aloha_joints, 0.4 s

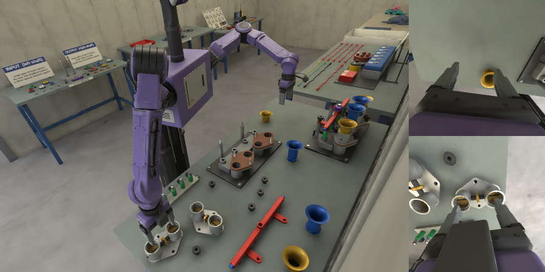R joints 146 23 -53 120 43 -30 -66, 251 -549 93, 0 0 -100, -24 -97 -1, 78. L joints 135 67 30 107 78 82 -11, 468 381 141, 0 0 -100, -27 -96 0, 78. Torso joints 814. Base. Camera 634 -841 781, -41 70 -59, 89 44 -10
[2.363, 1.166, 0.520, 1.861, 1.360, 1.437, -0.185, 0.83, 2.555, 0.409, -0.931, 2.101, 0.742, -0.526, -1.150, 0.83, 0.814, 0.000, 0.000, 0.000]

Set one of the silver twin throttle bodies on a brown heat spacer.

[2.361, 1.164, 0.521, 1.861, 1.361, 1.436, -0.183, 0.83, 2.519, 0.480, -0.896, 2.082, 0.748, -0.439, -1.170, 0.83, 0.814, 0.000, 0.000, 0.000]
